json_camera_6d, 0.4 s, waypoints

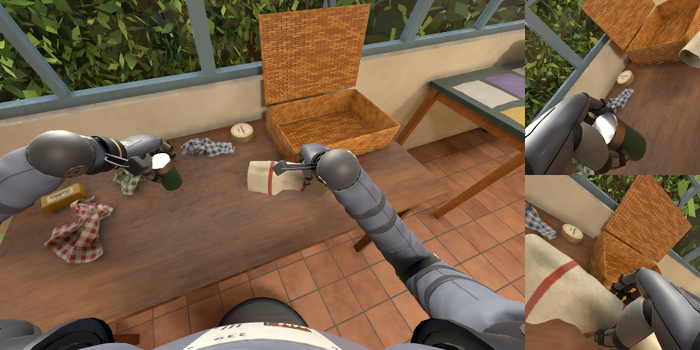R 122 -12 582, 1 47 88, 0 -88 47, 53, tips 16 8 124, 21 76 126, 4 75 126, -13 72 121, -28 70 109. L -258 -19 524, 4 50 87, -25 84 -48, 48, tips 15 -14 124, 21 -77 125, 4 -77 126, -13 -70 122, -27 -72 109. Base. Head 0 52. Camera 664, 0 -62 -79
{"right": {"position": [0.122, -0.012, 0.582], "rotation": [-1.000, 0.005, 0.006, -0.001, -0.884, 0.467], "gripper": 0.053, "thumb": [0.016, 0.008, 0.124], "index": [0.021, 0.076, 0.126], "middle": [0.004, 0.075, 0.126], "ring": [-0.013, 0.072, 0.121], "little": [-0.028, 0.070, 0.109]}, "left": {"position": [-0.258, -0.019, 0.524], "rotation": [0.966, 0.202, -0.159, -0.255, 0.842, -0.475], "gripper": 0.048, "thumb": [0.015, -0.014, 0.124], "index": [0.021, -0.077, 0.125], "middle": [0.004, -0.077, 0.126], "ring": [-0.013, -0.070, 0.122], "little": [-0.027, -0.072, 0.109]}, "base": [0.000, 0.000, 0.000], "head": [0.001, 0.907]}

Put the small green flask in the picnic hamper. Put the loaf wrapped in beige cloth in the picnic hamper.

{"right": {"position": [0.122, -0.012, 0.581], "rotation": [-1.000, 0.005, 0.006, -0.001, -0.884, 0.467], "gripper": 0.038, "thumb": [0.016, 0.029, 0.122], "index": [0.021, 0.063, 0.124], "middle": [0.004, 0.068, 0.124], "ring": [-0.012, 0.070, 0.121], "little": [-0.028, 0.070, 0.109]}, "left": {"position": [-0.258, -0.019, 0.523], "rotation": [0.966, 0.203, -0.159, -0.255, 0.842, -0.475], "gripper": 0.033, "thumb": [0.017, -0.032, 0.122], "index": [0.020, -0.065, 0.123], "middle": [0.005, -0.069, 0.124], "ring": [-0.013, -0.070, 0.122], "little": [-0.027, -0.072, 0.109]}, "base": [0.000, 0.000, -0.046], "head": [0.001, 0.907]}
